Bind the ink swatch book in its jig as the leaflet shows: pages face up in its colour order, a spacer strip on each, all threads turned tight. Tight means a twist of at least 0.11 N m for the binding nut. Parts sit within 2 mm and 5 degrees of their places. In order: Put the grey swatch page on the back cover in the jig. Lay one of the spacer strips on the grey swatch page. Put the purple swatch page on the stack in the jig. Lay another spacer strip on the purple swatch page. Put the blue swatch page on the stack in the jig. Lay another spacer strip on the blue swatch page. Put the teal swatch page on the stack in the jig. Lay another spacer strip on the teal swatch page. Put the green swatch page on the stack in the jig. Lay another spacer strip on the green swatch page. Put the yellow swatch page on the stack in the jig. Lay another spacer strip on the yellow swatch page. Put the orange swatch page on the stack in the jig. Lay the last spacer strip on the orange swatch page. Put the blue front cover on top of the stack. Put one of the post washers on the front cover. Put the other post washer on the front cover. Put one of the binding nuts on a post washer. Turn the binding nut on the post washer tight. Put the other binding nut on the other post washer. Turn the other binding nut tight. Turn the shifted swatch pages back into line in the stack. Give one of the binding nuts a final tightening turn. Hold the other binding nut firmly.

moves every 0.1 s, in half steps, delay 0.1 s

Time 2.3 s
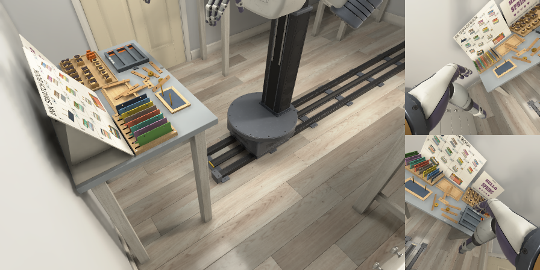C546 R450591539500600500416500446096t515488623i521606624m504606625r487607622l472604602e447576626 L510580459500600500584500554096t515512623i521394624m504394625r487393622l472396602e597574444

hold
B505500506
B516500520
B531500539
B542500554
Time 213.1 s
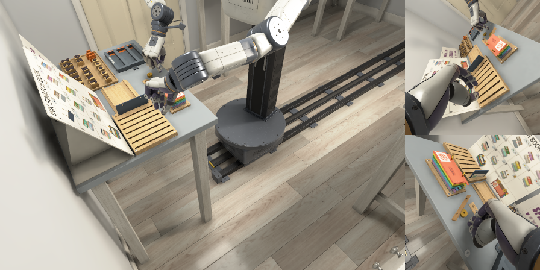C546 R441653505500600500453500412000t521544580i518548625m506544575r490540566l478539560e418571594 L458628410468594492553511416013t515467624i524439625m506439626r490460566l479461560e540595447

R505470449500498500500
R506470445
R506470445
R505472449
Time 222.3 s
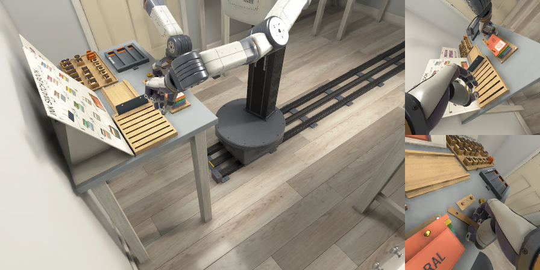C546 R446664492500600500418500558004t517532606i518559607m506544570r490540562l479539556e436580544 L458628410468594492553511416013t515467624i524439625m506439626r490460566l479461560e540595447

Rt501505498m500500497r500501498l500501498
hold
Rt500506497i501493497m500500497r500501498l500501498
hold
R500496500t500507497m500500497r500501497l500501498
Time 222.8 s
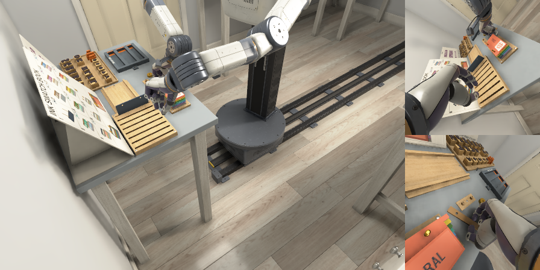C546 R446664492500600500418500558004t518533606i519559607m506544566r490541560l479540554e436580544 L458628410468594492553511416013t515467624i524439625m506439626r490460566l479461560e540595447

R500488500
R500474500
R500460500t501508496i502491496m500501499r499501498l500501498
R500442500
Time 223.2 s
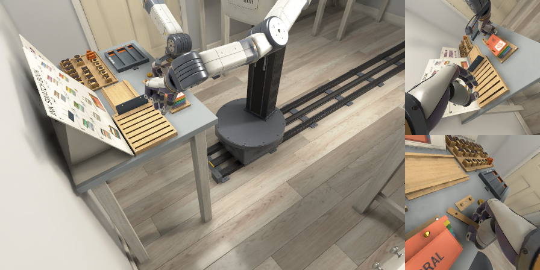C546 R446660492500600500418500558004t517533607i518559608m506544564r490541557l478541552e435577545 L458628410468594492553511416013t515467624i524439625m506439626r490460566l479461560e540595447

R499424498
R500416491500490500500e501446508
R504422476500472500500
R507442462500458500500
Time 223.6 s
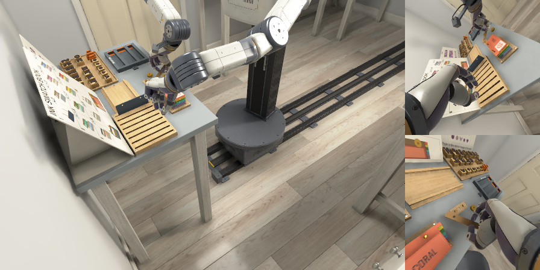C546 R446645491500600500416500554004t518533607i520559608m506545563r490542556l478542551e435567547 L458628410468594492553511416013t515467624i524439625m506439626r490460566l479461560e540595447

R507466453497450499500
R506486451497446499500
R506496451497444499500
R508500450498444501500e503488501
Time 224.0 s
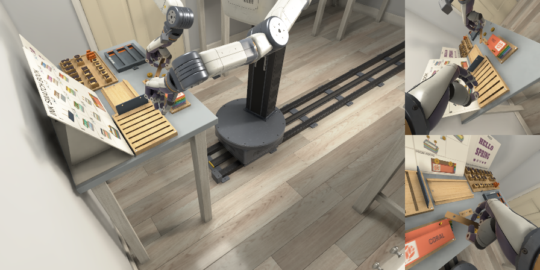C546 R447639482501600499402501521004t518533607i520559608m506545563r490542556l478542551e436564547 L458628410468594492553511416013t515467624i524439625m506439626r490460566l479461560e540595447

R507500453496444502500e501490502
R508500450496444500500e498494505
R506500451496444500500e494502507
R506502451496444500500e493506508
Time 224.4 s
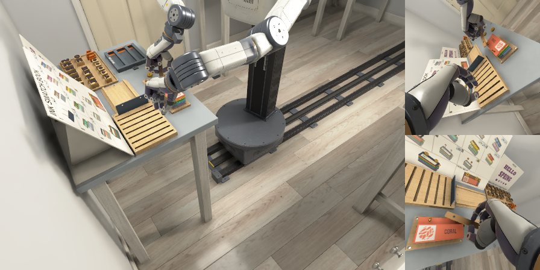C546 R449639471501600497402501481004t518533607i520559608m506545563r490542556l478542551e436563547 L458628410468594492553511416013t515467624i524439625m506439626r490460566l479461560e540595447

R507506453497446499500e491510509
R506516460497454499500e492516506
R504530474497470499500e496518500
R500534487497486499500
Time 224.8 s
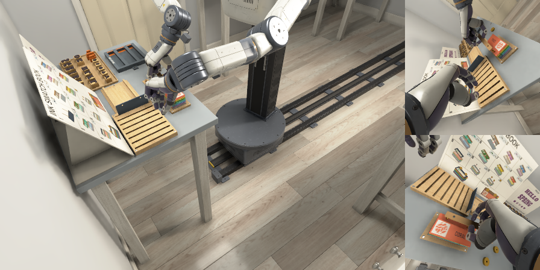C546 R451641463502600497414500449004t518533607i520559608m506545563r490542556l478542551e435566548 L458628410468594492553511416013t515467624i524439625m506439626r490460566l479461560e540595447

hold
hold
hold
hold
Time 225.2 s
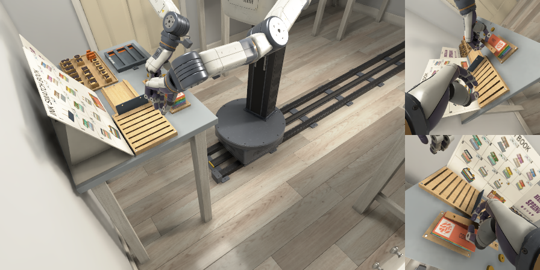C546 R451644462503600496416500446004t518533607i520559608m506545563r490542556l478542551e435567547 L458628410468594492553511416013t515467624i524439625m506439626r490460566l479461560e540595447

R501504502490504492500
R499508503482506484500
R495512504478508481500
R495510504478508481500
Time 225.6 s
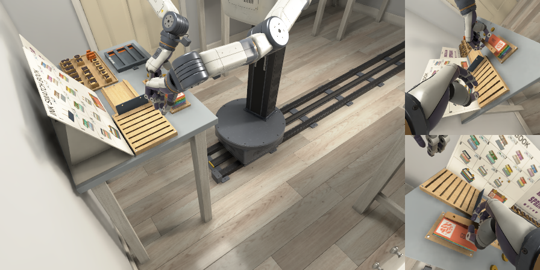C546 R451645462508599490415501447004t518533607i520559608m506545563r490542556l478542551e432569550 L458628410468594492553511416013t515467624i524439625m506439626r490460566l479461560e540595447

R499506503485506487500
hold
hold
hold
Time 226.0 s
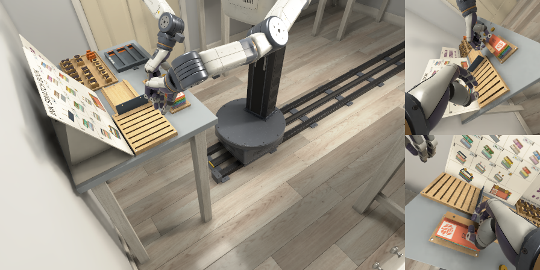C546 R451646462516597479413504451004t518533607i520559608m506545563r490542556l478542551e429572555 L458628410468594492553511416013t515467624i524439625m506439626r490460566l479461560e540595447

R498504501497500499500
R498508501495500498500
R498510501495500498500
R500510500
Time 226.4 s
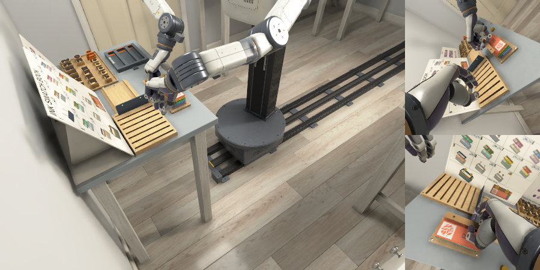C546 R451647462517596477413504451004t518533607i520559608m506545563r490542556l478542551e428574556 L458628410468594492553511416013t515467624i524439625m506439626r490460566l479461560e540595447

Rt502508496i500492495m500501499r500501500
hold
hold
hold
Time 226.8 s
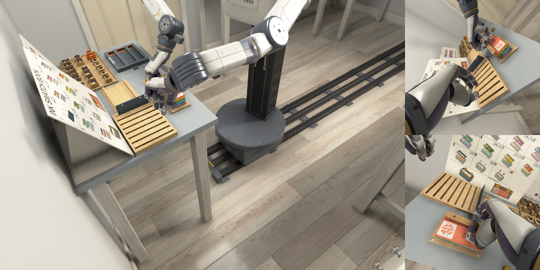C546 R451648462517596477413504451005t518532607i518559608m506545563r490543556l478542551e428574556 L458628410468594492553511416013t515467624i524439625m506439626r490460566l479461560e540595447

hold
R499502498502498499500
R499506498503496497500
R499512498503496497500e500500500
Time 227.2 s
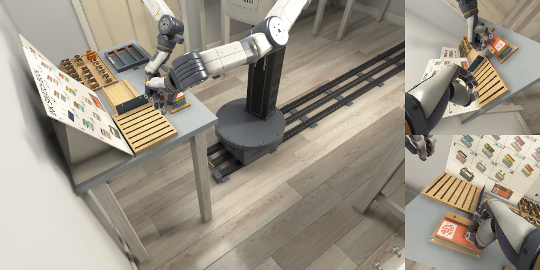C546 R451648461518596478414505449005t518532607i518559608m506545562r490543556l478542551e428574556 L458628410468594492553511416013t515467624i524439625m506439626r490460566l479461560e540595447

R499512498e500500500
R500508500e500500500
hold
hold
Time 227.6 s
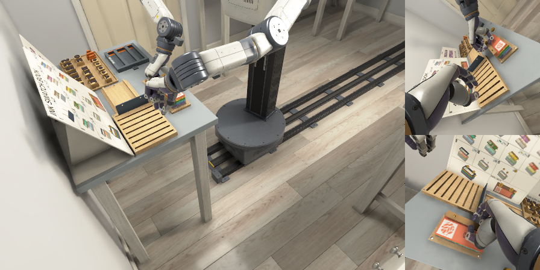C546 R451650461519596479414506448005t519532607i518558608m506545562r490543556l478542551e428575555 L458628410468594492553511416013t515467624i524439625m506439626r490460566l479461560e540595447

hold
Rt500504498i500496498 Lt501498500i500501500m500502499
Rt499500500i500500501 Lt501494498i500503499m500504498r500500498l500500498
Rt500497500i500503500 Lt500499500i500501500m500501500r500500501l500501500
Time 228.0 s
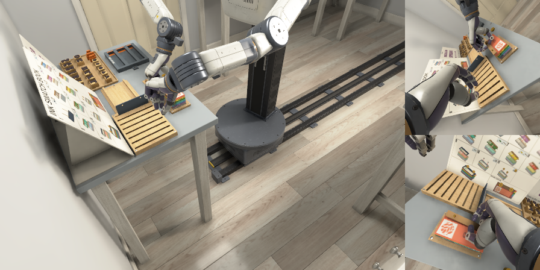C546 R451650461519596479414506448004t519532607i518558608m506545562r490543556l478542551e428575556 L458628410468594492553511416009t515465624i524440625m506441625r490460565l479461559e540595447

Rt500495500i499505500 Lt500502501r500500501
Rt500494500i499508500m500499503r500499502l500499501 Li500499501l500500501
Rt499497500i499506500m500498507r500497503l501497503 Li500499500
Rm500498507r500498506l500499504
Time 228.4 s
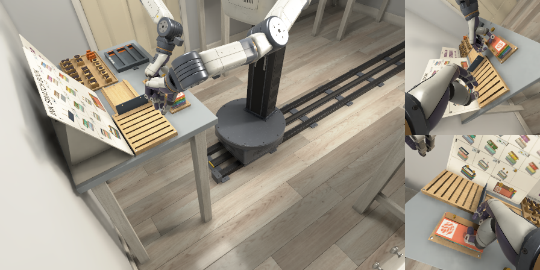C546 R451650462519596479414506449013t518527607i517566608m506544566r490541558l478541552e428575556 L458628410468594492553511416012t515467625i524440625m506440625r490460566l479461560e540595447

Rm500499507r500499504l500499503
Rm500500505l501499506
Rr500500502
R498490501r500500502
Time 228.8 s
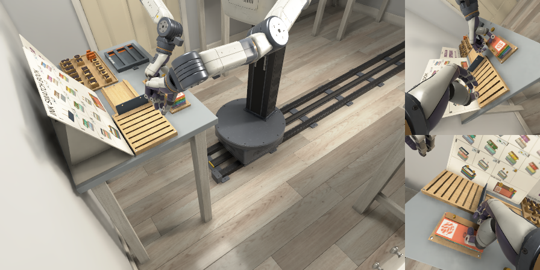C546 R451650462519596479414506449013t518527607i517567608m506543573r490540562l479539558e428575556 L458628410468594492553511416012t515467625i524440625m506440625r490460566l479461560e540595447

R497474503m500500501r500500502
R492454512497490499500r500500502 L486502522
R491440524493474499500r500500502 L462506561499500498500
R487436539488460499500r500500502e468468585 L443508596
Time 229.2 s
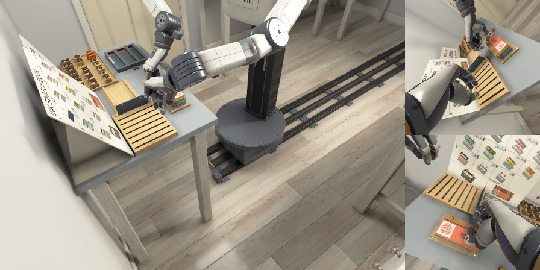C546 R450642464521595478419505442013t518527607i517567608m506543574r490540565l479539559e426571561 L455629415468594492554511416012t515467625i524440625m506440625r490460566l479461560e540598447

R487440548484448499500e469472600 L435508609
R485444553484442499500e472478607 L436508606
R486448552484440499500e479484604 L437510603502498499500
R487448548484442499500 L441510597
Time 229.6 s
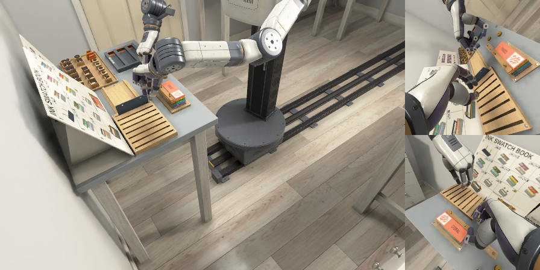C546 R447630474530593478447498415013t518527607i517567608m506543574r490540566l479539559e420566582 L442630436469595491554510416012t515467625i524440625m506440625r490460566l479461560e537606452

R487452543484446499500 L447516586
R487454539484450499500e490528566 L454520569
R488456541484448499500e489564562 L468538545
R487456543485446500500e491578552 L479554521
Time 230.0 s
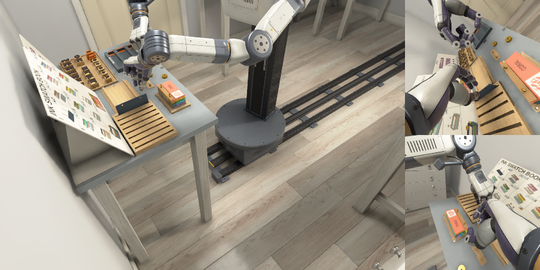C546 R445620482538590481481487403013t518527607i517567608m506543574r490540566l479539559e418571596 L432635451470595491554510417012t515467625i524440625m506440625r490460566l479461560e531610458

R490468531489462500500e495558528 L490544502
R497484512496482500500e499524512 L496518500
hold
hold
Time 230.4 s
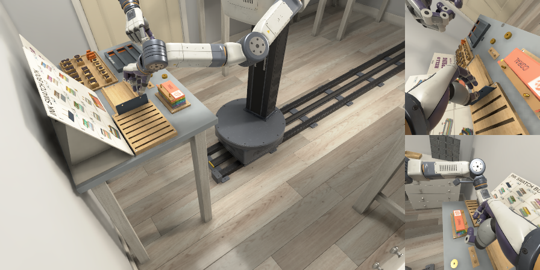C546 R444616487541590483498482402013t518527607i517567608m506543574r490540566l479539559e417578600 L431641452470595492554510417012t515467625i524440625m506440625r490460566l479461560e530612459

R500500500
hold
Ri500501501
Rt500496507i499507509m500501506r500499503l500500501
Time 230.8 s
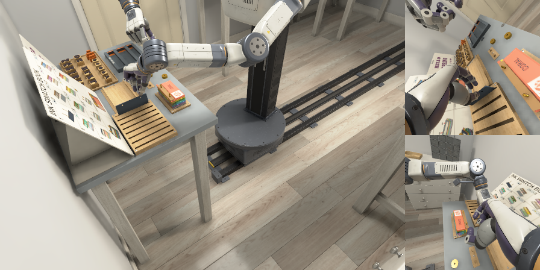C546 R444616487541589483498483402013t518527607i517567608m506543574r490540566l479539559e417578600 L431640452469595492554510417012t515467625i524440625m506440625r490460566l479461560e530612459

Rt501483515i500520516m499506527r500497518l501496509
Rt499473516i503531514m498532546r498518545l500505533
Rt500470509i504526507m499553541r497557551l496535547
Rt499477502i502514501m502553523r498562534l491565532
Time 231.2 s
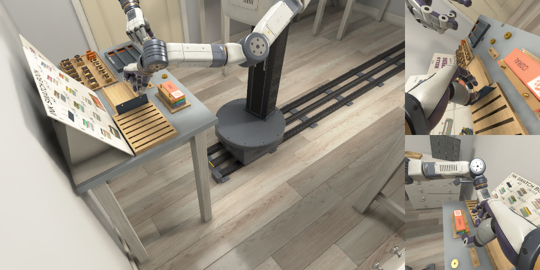C546 R444616487541589483498483402071t517500624i520600625m506571621r488558613l479545595e417578600 L431640451469595492554510417012t515467625i524440625m506440625r490460566l479461560e530612459

Rt498488499i501506499m499529505r500547509l494554510
Rt498495499m499515500r500519498l498528495
Rr500508498l500510495
Rl499506497
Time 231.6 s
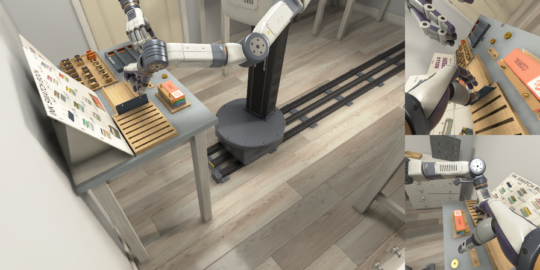C546 R444616487541589483498483402096t516488623i521606624m504605626r488605622l473598606e417578600 L431640451469595492554510417012t515467625i524440625m506440625r490460566l479461560e530612459

Rt499509501i500491501m500489499r500491500l499495502 L500506500
Rt499514501i500488501r500488500l500495502 L500518500
Rt500508501i500488501m500489500r500488500l500493503 L501528502
Rt500505500i500495500r500495500l500498501 L501530502
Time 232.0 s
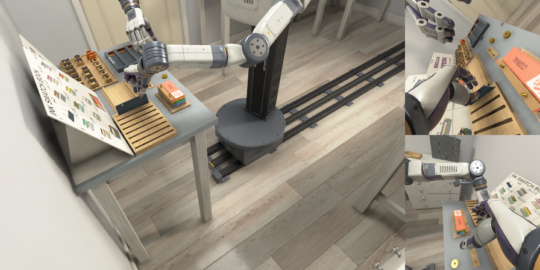C546 R444616487541589483498483402080t515499624i521594625m504594625r488594622l472595607e417578600 L431643452470595492554510417012t515467625i524440625m506440625r490460566l479461560e531613460

Rt500504500i500499500r500497500 L500524500
Rt500502500i500499500r500499500 L500514500
Rt500504501i500498500m500498500
Rt500501500i500499500m500499500
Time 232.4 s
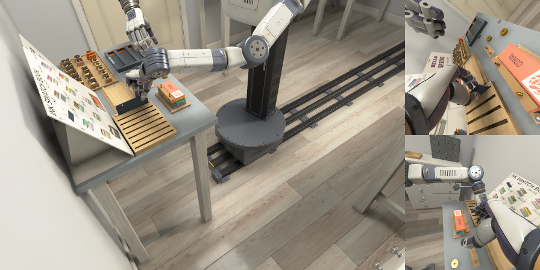C546 R444616487541590483498483402073t515503625i521591626m504591625r488592622l472594608e417578600 L431647452469595492554510417012t515467625i524440625m506440625r490460566l479461560e531615460

hold
Rt500499500 Lt500494500i500504500m500505500
Rt500499500
Lt500494500i500504500m500505500
Lt500494500i500504500m500505500
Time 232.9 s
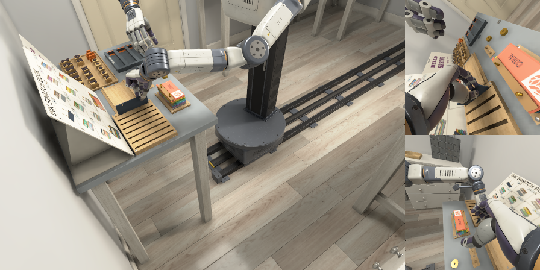C546 R444616487541589483498483402074t515502625i521591626m504591625r488592622l472594608e417578600 L431647452469595492554510417003t515462625i524443625m506445625r490460566l479461560e531615460

Lt500498500i500504500m500502500
Lt500500499i500505500m500500499
Lt500494498i500501499m500503498
Lt501488496i499502498m500506497r500500498l500500498
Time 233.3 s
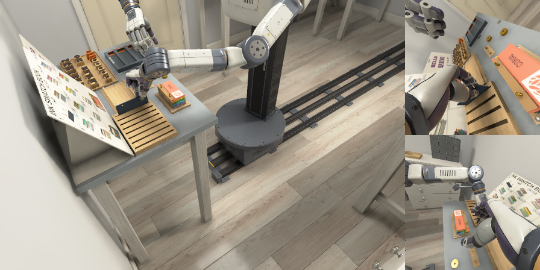C546 R444616487541589483498483402074t515502625i521591626m504591625r488592622l472594608e417578600 L431647452469595492554510417000t515462625i524447626m506446625r490460566l479461560e531615460

Lt502482494i498504498m500508497r500500497
Lt502482493i498506497m499509496l501500497
Lt502484494i498507498r500500497
Lr500500497l501499497
hold
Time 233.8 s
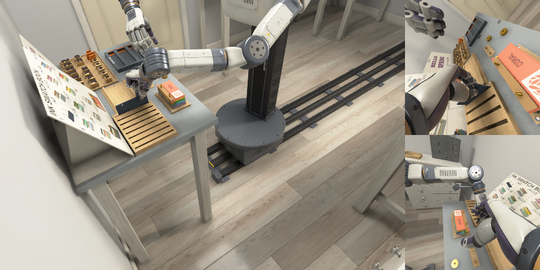C546 R444616487541589483498483402074t515502625i521591626m504591625r488592622l472594608e417578600 L431647452469595492554510417000t515459624i523446625m506446626r490460562l479461556e531615460

Lr500500497l500500498
Ll500500498
Lr500499497l500500498
L499488498
L499460498r499499498l500499498
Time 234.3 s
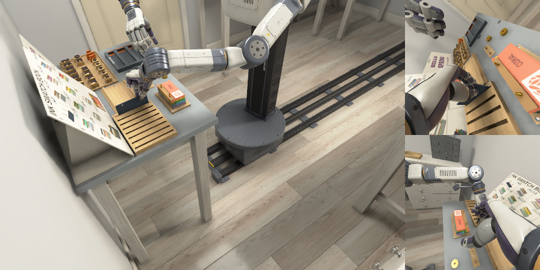C546 R444616487541589483498483402074t515502625i521591626m504591625r488592622l472594608e417578600 L431646452470595492554510417000t515459624i523447625m506446626r491459558l479460553e531615460

L500434500
L502422499
L506422499505500502500t501484494i499507497r500499499l500499499e500464485
L520432500521502502500
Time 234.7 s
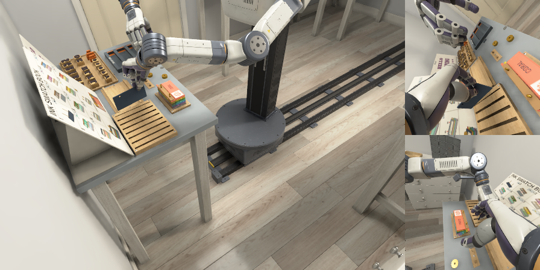C546 R444616487541589483498483402074t515502625i521591626m504591625r488592622l472594608e417577600 L431632452469595493554511417000t515459624i523446625m505447625r490458557l478459551e530608458

L532446499538504502500
L541468499552506503500
L545484497558506502500
L548494498558506502500
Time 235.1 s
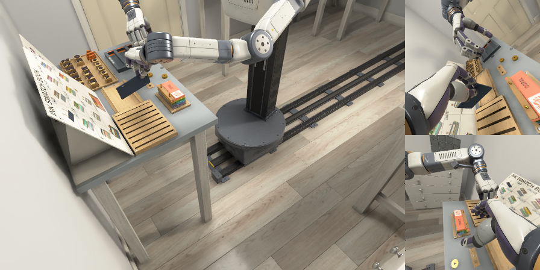C546 R444616487541589483498483402074t515502625i521591626m504591625r488592622l472594608e417577600 L439623453467591524551539423000t515459624i523446625m505447625r490458556l478458551e533609456

L548494500558506502500
L548494500558506502500
L548494500560506501500
L548496500560506501500
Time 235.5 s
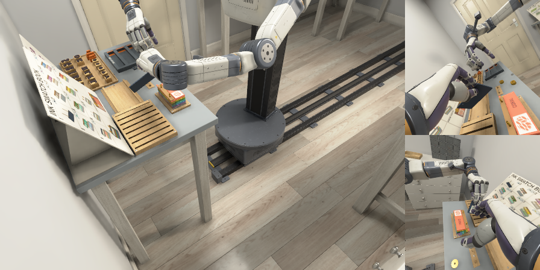C546 R444616487541589483498483402074t515502625i521591626m504591625r488592622l472594608e417577600 L449621454467573560547568443000t515459624i523446625m505447625r490458556l478458551e537616457

R502500486499500498500 L549498502559506504500
R509498448500500496500 L547498503559506504500
R516496414501498493500 L547498503558506502500e531552515
R519498397500498491500 L547498503560506501500e536556517
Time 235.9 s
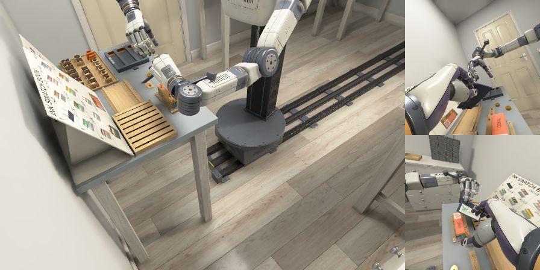C546 R445615480543589483497483402074t515502625i521591626m504591625r488592622l472594608e417578596 L457619456468546583543585470000t515459624i523446625m505447625r490458556l478458551e540624459

R518498413 L541500503551506501500e531550519
R511498451498500496500 L522498505529504502500
Lt500485494r500499500
hold
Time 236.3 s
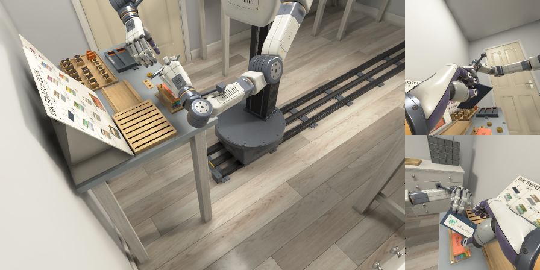C546 R448615466547587484498483402074t515502625i521591626m504591625r488592622l472594608e419579579 L464618456470520593542591494000t515459624i523446625m505447625r490458556l478458551e545633462

hold
R509526491492502488500 L502502499
R518550485485502476500
R520556486488502479500
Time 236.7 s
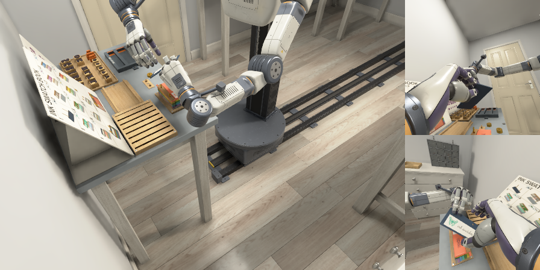C546 R450620464553582479495478403074t515502625i521591626m504591625r488592622l472594608e419586580 L465618456470521593542591493000t515459624i523446625m505447625r490457556l478458551e546633462

R519540489
R516520493
hold
hold
